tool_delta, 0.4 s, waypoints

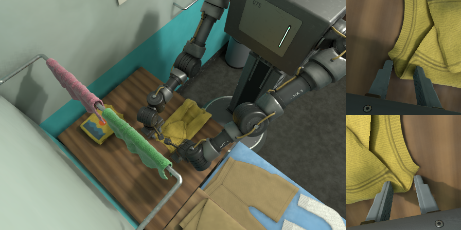R -107 1107 467, 10 99 4, -67 10 -73, 34. L -3 1105 371, -22 92 32, 67 -9 73, 34. Base. Camera 1882, -2 89 46, 100 2 0

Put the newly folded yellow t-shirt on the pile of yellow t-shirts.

R500499504500500500501 L500499505500500500500 B500500500
